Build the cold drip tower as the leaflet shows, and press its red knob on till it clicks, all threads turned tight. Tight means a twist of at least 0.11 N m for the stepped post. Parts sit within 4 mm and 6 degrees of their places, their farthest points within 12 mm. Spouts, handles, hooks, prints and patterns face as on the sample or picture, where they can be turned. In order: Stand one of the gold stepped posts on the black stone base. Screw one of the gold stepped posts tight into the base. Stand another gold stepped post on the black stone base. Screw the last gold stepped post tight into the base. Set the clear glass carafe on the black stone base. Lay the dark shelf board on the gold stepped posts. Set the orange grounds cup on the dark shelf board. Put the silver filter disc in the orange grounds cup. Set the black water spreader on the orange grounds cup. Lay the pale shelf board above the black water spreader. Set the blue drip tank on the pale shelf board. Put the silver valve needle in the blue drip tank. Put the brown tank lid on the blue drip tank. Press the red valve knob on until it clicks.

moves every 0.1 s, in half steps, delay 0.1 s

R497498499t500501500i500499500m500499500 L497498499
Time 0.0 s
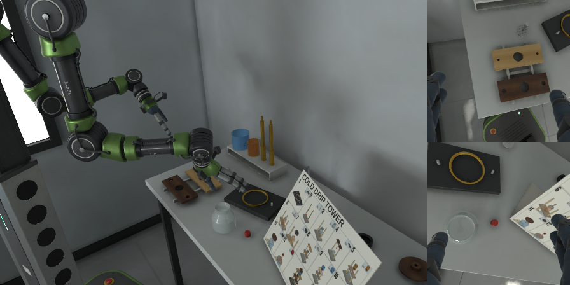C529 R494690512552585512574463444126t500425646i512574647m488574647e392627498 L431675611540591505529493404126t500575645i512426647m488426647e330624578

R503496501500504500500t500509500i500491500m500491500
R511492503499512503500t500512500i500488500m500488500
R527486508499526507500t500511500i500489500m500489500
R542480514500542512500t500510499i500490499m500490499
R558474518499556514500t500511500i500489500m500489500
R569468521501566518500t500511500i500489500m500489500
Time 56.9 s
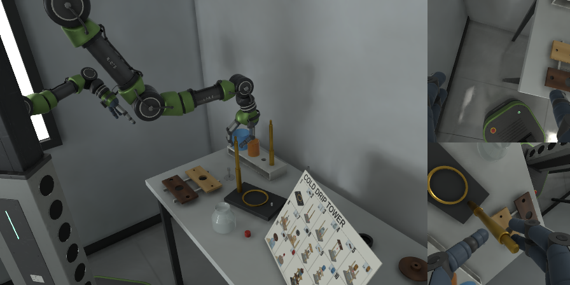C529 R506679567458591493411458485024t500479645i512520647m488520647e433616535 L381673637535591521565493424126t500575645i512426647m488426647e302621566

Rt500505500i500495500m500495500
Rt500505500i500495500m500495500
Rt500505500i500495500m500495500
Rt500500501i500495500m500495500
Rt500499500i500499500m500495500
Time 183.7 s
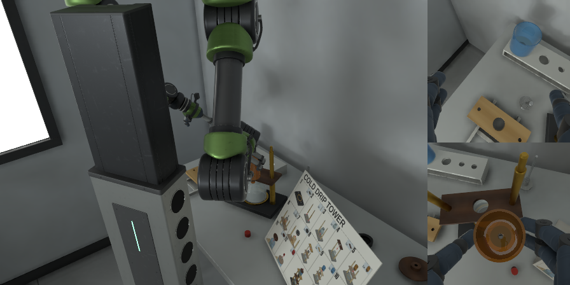C529 R516681532535582545580498441052t500466645i512534647m488534647e496614415 L470680617527582551588500453126t500575645i512426647m488426647e405639518

R509502566
R510502577
R509502579
R508502576501500502500
R507504567
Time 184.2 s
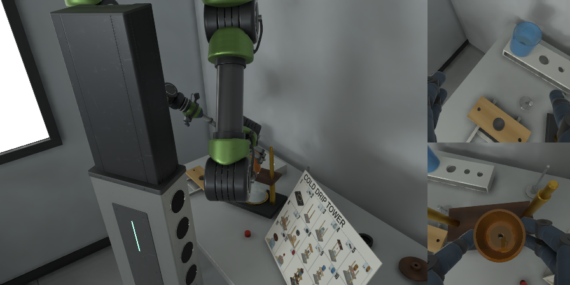C529 R518681545534582545580499440052t500466645i512534647m488534647e498623426 L470680617527582551588500453126t500575645i512426647m488426647e405639518

R506506549
R503510530
R501512513
R499514503
R499514498
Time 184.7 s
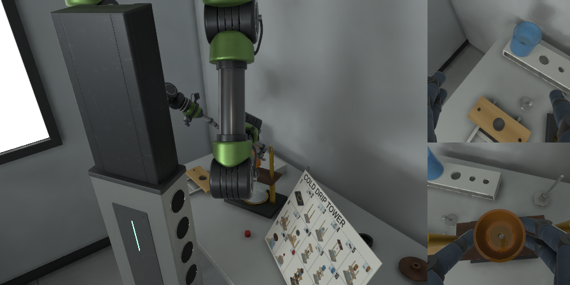C529 R519683555534583545580500440052t500466645i512534647m488534647e500628435 L470680617527582551588500453126t500575645i512426647m488426647e405639518

R499514498
R499520498
R500526500
R500528500
R500528500
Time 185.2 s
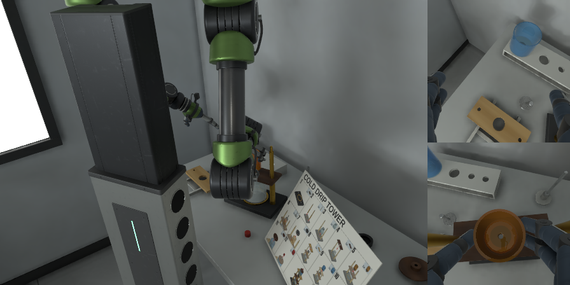C529 R519687555534582545580500440052t500466645i512534647m488534647e500629435 L470680617527582551588500453126t500575645i512426647m488426647e405639518

R499522498
R499518498
hold
hold
hold
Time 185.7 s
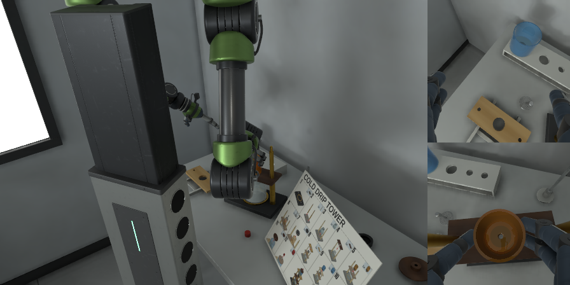C529 R519691555534582546580500440052t500466645i512534647m488534647e500629436 L470680617527582551588500453126t500575645i512426647m488426647e405639518

Rt500510499i500492499m500491499 L508512493495502503500t500496500i500504500m500504500
Rt500503500i500497500m500497500 L518528488490504508500t500488500i500512500m500512500
Rt500499500i500501500m500501500 L537552480481506515500t500488500i500512500m500512500
Rt500498500i500502500m500502500 L549570473474508519500t500489500i500511500m500511500
Rt500497500i500504500m500504500 L561588466465510524500t500489500i500511500m500511500
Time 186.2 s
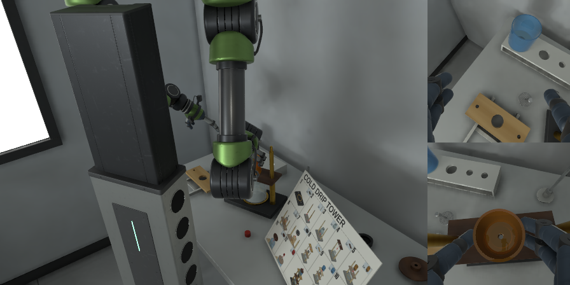C529 R519691555534582545580500440053t500465646i512535647m488535647e500629436 L472684616525585546588501452112t500566646i512436647m488436647e405639521

Rt500496500i500504500m500505500 L568598462463510527500t500489500i500511500m500511500
Rt500493500i500506500m500506500 L572602460461512528500t500489500i500511500m500511500
R499498498i500505500 L574602459461512528500t500489500i500511500m500511500
R496490493 L569598460463512527500t500489500i500511500m500511500
R490480485 L564590463465510524500t500489500i500511500m500511500
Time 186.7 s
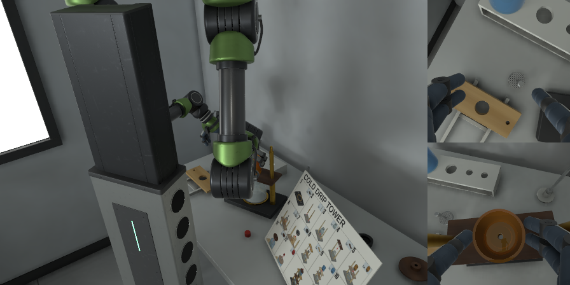C529 R519692555534582545580500440066t500458646i512541647m488541647e500629436 L486704608510597522583504445082t500550646i512451647m488451647e414639536

R482466476 L550572470472508520500t500489500i500511500m500511500
R476456470 L535552476480506513500t500489500i500512500m500512500
R478456469 L519530485488504507500t500495499i500504499m500504499
R481464474 Lt500480495i500516497m500516497
R489478483 Lt500496499i500503499m500503499
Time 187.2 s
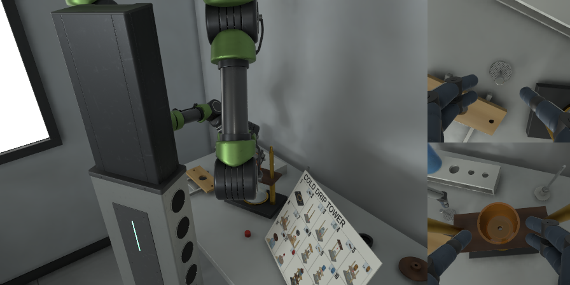C529 R516685551534582545580500440069t500456645i512542647m488542647e502626431 L495718602497600503580505440051t500535646i512466647m488466647e427636549

R493488492 L500500500500500500500t500481495i500516497m500516497
Lt500506502i500497501m500497501
R497498499 L498498501
Li500493502m500493502
hold
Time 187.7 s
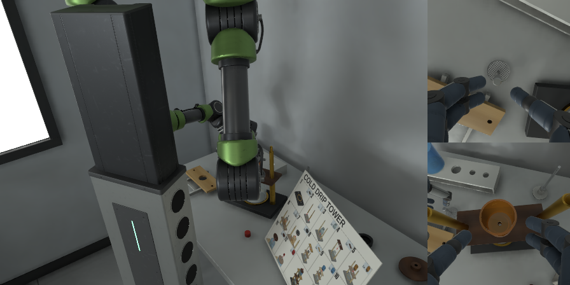C529 R515683549534582545580500440069t500456645i512542647m488542647e503625428 L496719601496600502579504439030t500523643i512476645m488476645e428636550

L496506497
L496518497
L496532497t500495500i500505500m500505500
L495540498
L495542498i500505500m500505500
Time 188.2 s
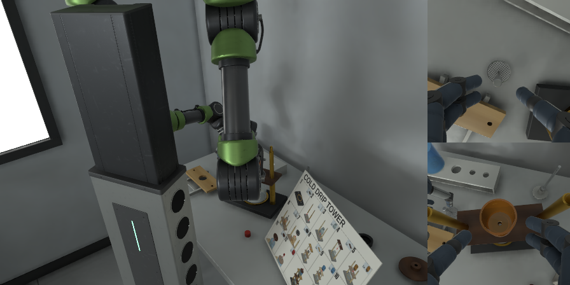C529 R515683549534582545580500440069t500456645i512542647m488542647e504625428 L496721601497600503579504439042t500530645i512471647m488471647e429635551

L496536497t500495500i500505500m500505500
L497526499t500497500i500502500m500502500
Li500502500m500502500
Lt500498499i500502499m500502499
L499500498t500501500i500501500m500501500
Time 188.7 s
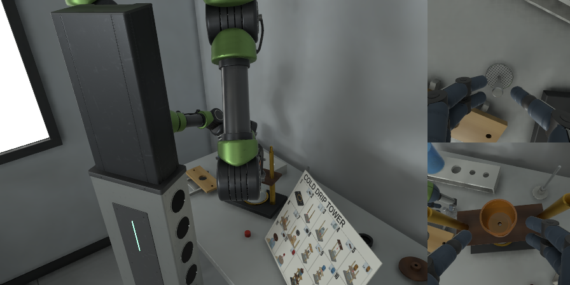C529 R515683549534582545580500440069t500456645i512542647m488542647e504625428 L495728601496600502579504439030t500524645i512477647m488477647e430634553

Lt500497499i500502499m500502499
Lt500498501i500502501m500502501
Lt500496501i500504501m500504501
Lt500497501
Lt500495500i500505500m500505500
Lt500494500i500506500m500506500
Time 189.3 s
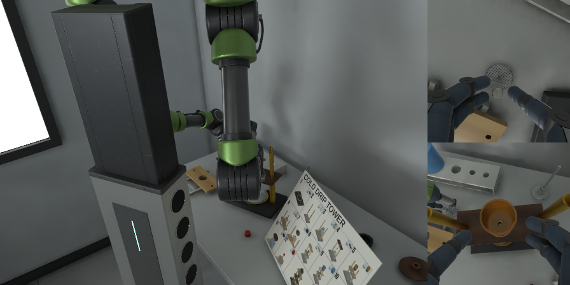C529 R515683549534582545580500440069t500456645i512542647m488542647e504625428 L495729601497600503579504439021t500520646i512481647m488481647e430634553

Li500506500m500506500
Lt500495500i500506500m500506500
Lt500495500i500506500m500506500
Lt500495500i500506500m500506500
Lt500495500i500506500m500506500
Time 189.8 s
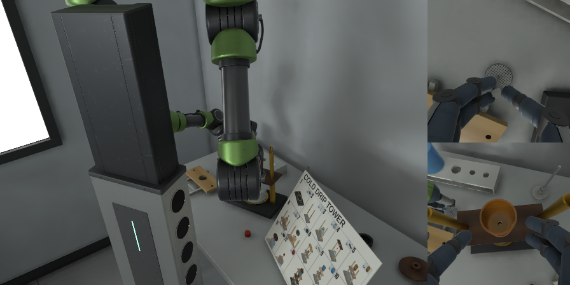C529 R515683549534582545580500440069t500456645i512542647m488542647e504625428 L495729601496600503579504439006t500512646i512489647m488489647e430634553

Lt500498499i500503499m500503499
Lt500494497i500504497m500504497
Lt500492495i500506496m500506496
Lt500492496
Lt500492497i500506498m500507498
hold
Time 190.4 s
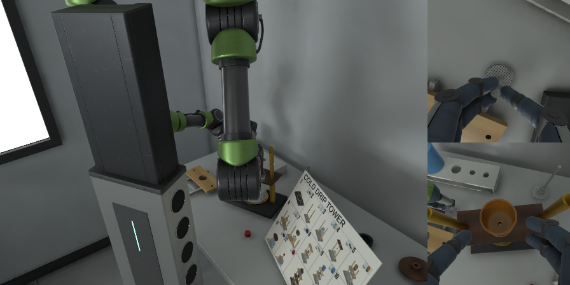C529 R515683549534582545580500440069t500456645i512542647m488542647e504625428 L495729601496600503579504439002t500510645i512491646m488491647e430634553

hold
R499486503 L499486498
R502468508500498500500 L499470498
R509442520500496500500 L504442498
R518420529498496501500 L509418495500502500500
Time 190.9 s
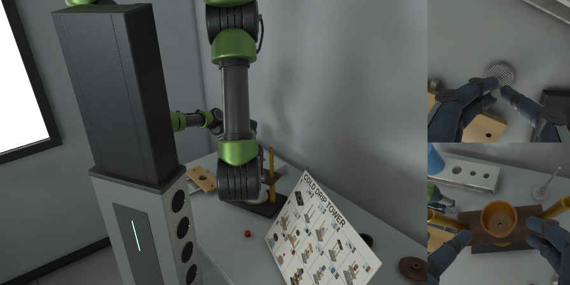C529 R515681550534582546580500441069t500456645i512542647m488542647e503625429 L495727601497600503579504439002t500510645i512491647m488491647e430635552

R537406539498494501500 L525394491500506500500
R558402543498494501500 L541380484501512502500
R585416542498494501500 L556374478501514502500
R606434535498494501500 L567374472501516502500
R623460519500494500500 L570378466501516502500
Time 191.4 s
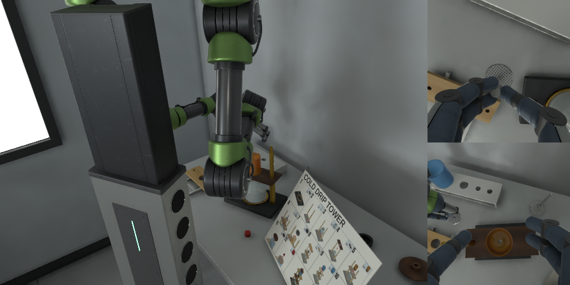C529 R524664557531583546583500444069t500456645i512542647m488542647e496631440 L501707599497600503576505436002t500510645i512491647m488491647e429636549

R632484503500494500500 L572384456501516502500
R632506482499494498500 L571388443501516502500
R629522468501494497500 L565394428499516503500
R620536452501494497500 L553404409498516501500
R611546441502494499500 L538414395498514501500
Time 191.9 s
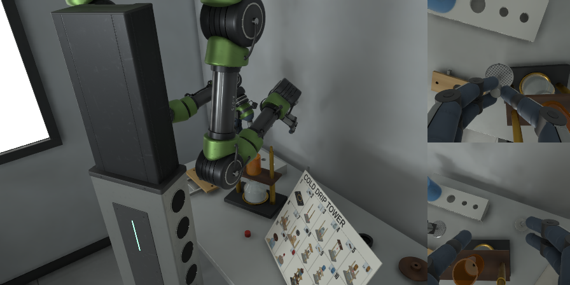C529 R550661558529583547585500448069t500456645i512542647m488542647e491637461 L515683590496600505568507427002t500510645i512491647m488491647e436634549

R604556431502494499500 L516432379500514500500
R594562426502494499500 L493448371501516502500
R581564428501496497500 L471472377501516502500
R566562434501496497500 L457490389501514502500
R550550450 L455502415500510500500
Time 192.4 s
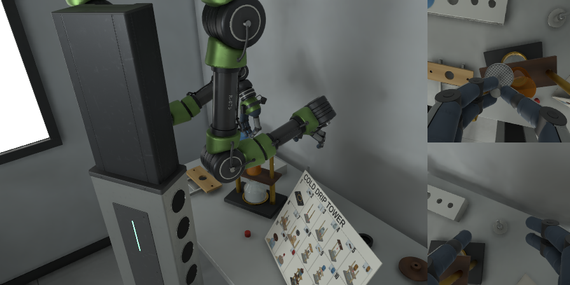C529 R571672545527582550588501452069t500456645i512542647m488542647e494638472 L519670566495600506560508420002t500510645i512491647m488491647e435635542

R533538464499498498500 L463506441498506501500
R517520481 L475506468498504501500
R506510490
hold
hold
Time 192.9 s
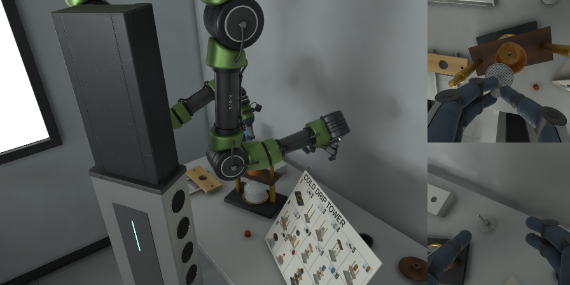C529 R578680538527582551588500453069t500456645i512542647m488542647e497639475 L512671554495600506556508417002t500510645i512491647m488491647e427638537

hold
R497498499
L504500500
L522502502498500501500
L539504504497500504500
L549506505
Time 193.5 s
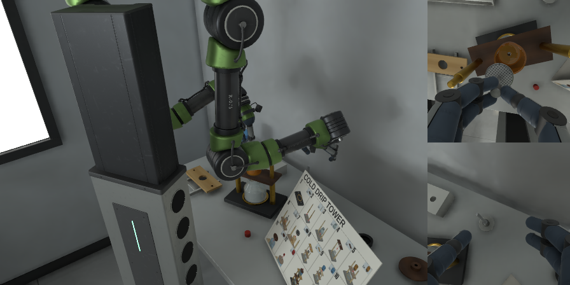C529 R578680538527582550588500453069t500456645i512542647m488542647e496639475 L513671554495600506556508417002t500510645i512491647m488491647e428637537

L544508505497500504500
L529510502
L512514500
L502514499
L497516499
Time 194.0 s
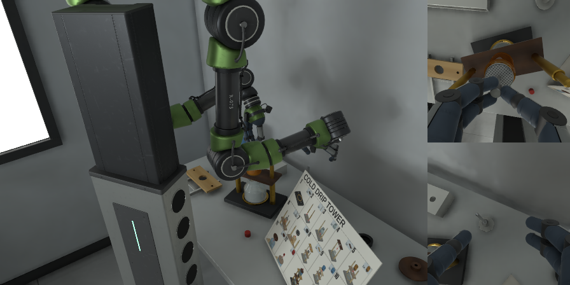C529 R578680538527582550588500453069t500456645i512542647m488542647e496639475 L521673555492600504556508417002t500510645i512491647m488491647e436635540

L497520499
L497526499
L497532499
L497534499
L497536499
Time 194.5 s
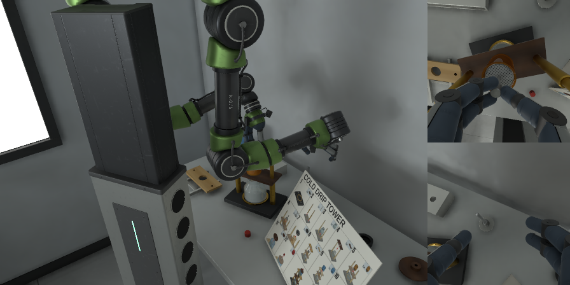C529 R578680538527582550588500453069t500456645i512542647m488542647e496639475 L521677555492600504556508417002t500510645i512491647m488491647e435636539

L497536499
L497534499
L497530499
L499524498
hold
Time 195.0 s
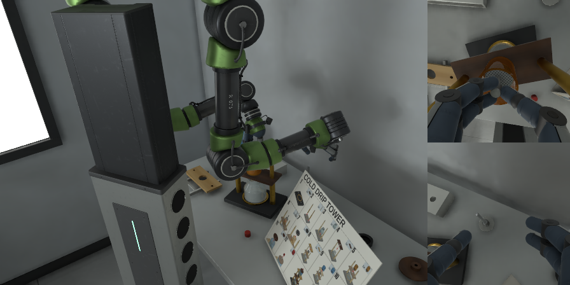C529 R578680538527582550588500453069t500456645i512542647m488542647e496639475 L521685555492600504556508417002t500510645i512491647m488491647e434636539

L499506498
hold
L497500499
hold
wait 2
R505508488502500499500t500496500i500504500m500505500 Lt500493497m500506497
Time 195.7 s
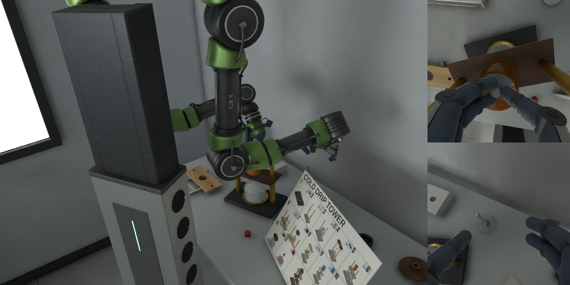C529 R578680538527582550588500453069t500456645i512542647m488542647e496639475 L521687555492600504556508417002t500510645i512491647m488491647e434636539

R511520474t500494500i500507500m500507500 Lt500496498i500504498m500503498
R523542451504500498500t500494500 Lt500502500i500498499m500498499
R533560432504498498500 Lt500505501i500495500m500495500
R542576415 Lt500506501i500494500m500494500
R548584405 Lt500506500i500495500m500495500
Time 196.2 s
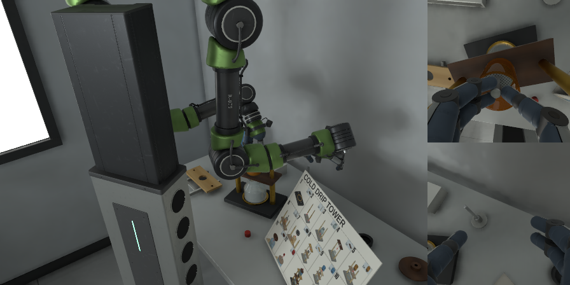C529 R582687530527581552589500454081t500450646i512548647m488548647e497639476 L521687555492600504556508417007t500512645i512489646m488488647e434636539

R552588400496500502500 Li500495501
R552588400492500502500 L497498499t500505501i500495501
R552588400487500505500 L497490499t500505501
R552588400482500508500 L497478499t500505502
R552588400475500512500 L497464499t500505501i500496501
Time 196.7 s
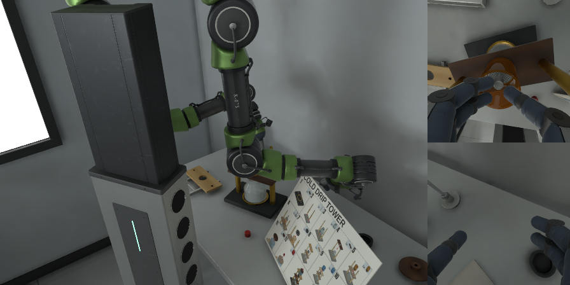C529 R593705510525583550589500454082t500450645i512549647m488549647e509639479 L521686555492600504556508417014t500516645i512485646m488485646e434636539

R553586402471500514500 L497452499t500499500i500501500m500501500
R549582407468500516500 L497452499t500493498i500505499m500504499
R545574416469500515500 L497460499t500490497i500507498m500506498
R536558432475500512500 L497474499t500499500i500501500m500501500
R524540452480500509500 Lm500498501
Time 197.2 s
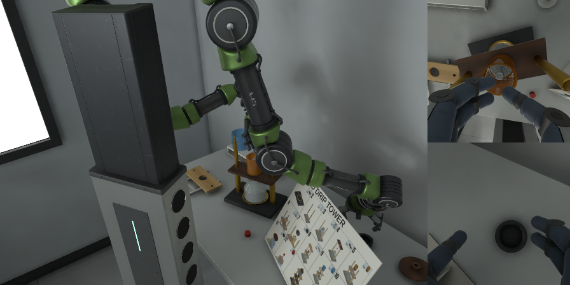C529 R603723490516593533589501454082t500450645i512549647m488549647e530637475 L521678555493600504556508417006t500512644i512488646m488488645e435636539

R512522473
R504508486
hold
hold
hold
R496512505497500499500
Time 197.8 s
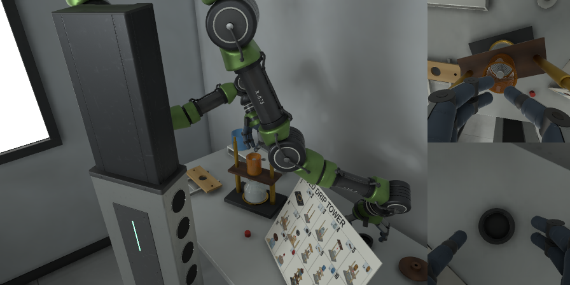C529 R606727485513595527589500454082t500450645i512549647m488549647e538634474 L521677555492600504556508417012t500515645i512486646m488486647e435636539

R494526510t500504500i500496500m500496500
R492540511t500503500i500498500m500498500
R495544507t500503500i500497500m500497500
R497542504t500503500i500498500m500497500
R498534501t500507500i500494500m500494500
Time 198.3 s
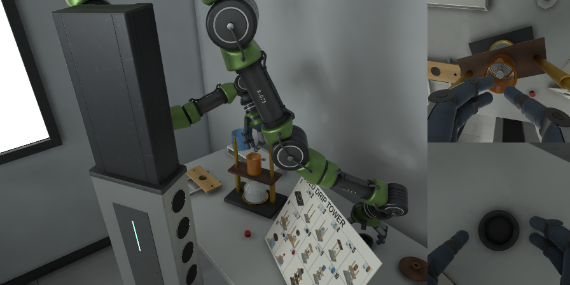C529 R605732487514596526589500454077t500453645i512547647m488547647e541633474 L521677555492600504556508417012t500515645i512486646m488486647e435636539

R497520499t500503500i500498500m500498500
Rt500499500i500500499m500501500
R497502499i500502500
Rt500505500i500496500m500495500
Rt500505500i500495500m500495500
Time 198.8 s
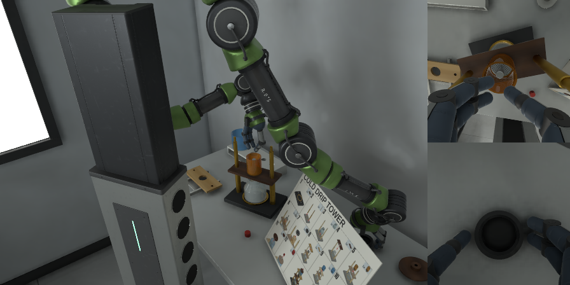C529 R605738487514596526589500454072t500455646i512544646m488544647e545631474 L521677555492600504556508417012t500515645i512486646m488486647e435636539

Ri500495500
Rt500505500i500495500m500495500
Rt500505500i500495500m500495500
Rt500505500i500495500m500495500
Rt500505500i500495500m500495500
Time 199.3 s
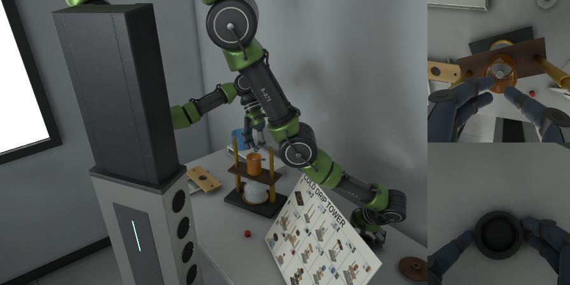C529 R606738487514596525589499454060t500462646i512538646m488540646e545631474 L521677555492600504556508417012t500515645i512486646m488486647e435636539

Rt500501500i500499500m500495500
Rm500495500
Rm500495500
Rm500495500
hold
Rt500501500m500499500
Rt500505499i500496500m500497500
Rt500509498i500493499m500494499
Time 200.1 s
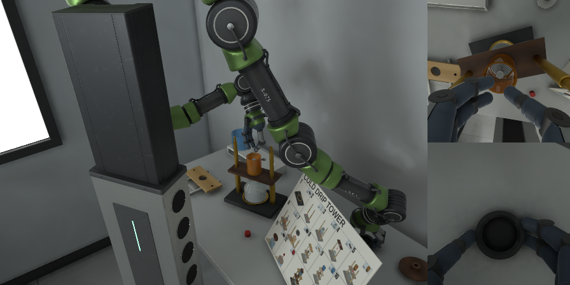C529 R606738487514596525589499454056t500464646i512537647m488536647e545631474 L521677555492600504556508417012t500515645i512486646m488486647e435636539

Rt500511498i500492499m500492499
hold
R497498499i500491499m500491499
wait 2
R497486499 L496496514504498495500
R497472499 L494492531507496492500
R497448499500504500500 L489488559511494483500
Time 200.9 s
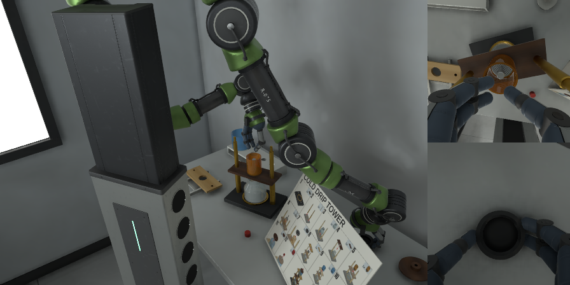C529 R605737487514596525589500454053t500466645i512536647m488535646e545632474 L521677556493600505556508418012t500515645i512486646m488486647e435636539

R495426498500508500500 L479484582516490475500
R491410496500520500500 L458486598520488471500
R486400492500532500500 L436490604523484467500
R484396491502540499500 L413494596526482468500
R483394489501544497500 L396500585526480468500
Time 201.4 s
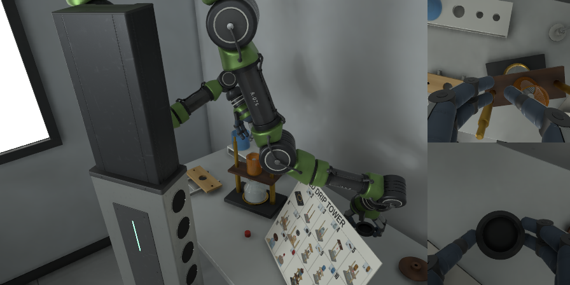C529 R604722486516596523583499444053t500466645i512536647m488535646e532636475 L515675574510598516564506423012t500515645i512486646m488486647e426638539

R483394489501546497500 L385504573523480471500
R483394489500548500500 L377510563522478474500
R483396489500548500500 L372512554521476477500
R484396491500546500500 L369514547521474479500
R483396489500546500500 L368514543520474482500
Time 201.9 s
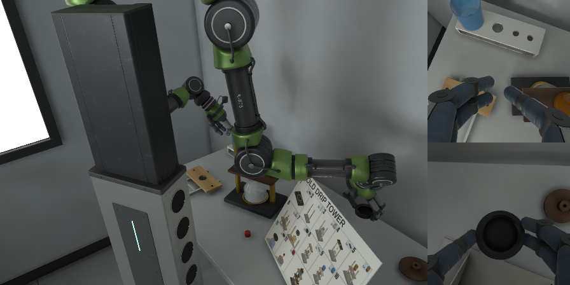C529 R601700484524596517561499420053t500466645i512536647m488535646e516639477 L492676589526591534575503434012t500515645i512486646m488486647e404639525

R484396488500546500500 L371514539516474484500
R484396488500546500500 L378514535516474487500
R485398490501546497500 L391512530512476489500
R484398491501546497500 L415510524510480492500
R485398490499546498500 L439508518506486494500
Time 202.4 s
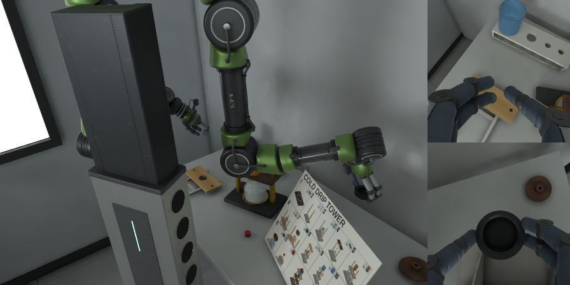C529 R599681482528596509535498406053t500466645i512536647m488535646e506639479 L469679597528584547585501448012t500515645i512486646m488486647e396635506

R484400491500546500500 L465504510505492497500
R486406492500542500500
R487422493500536500500
R490442494500526500500 L497500499
R495466496500516500500
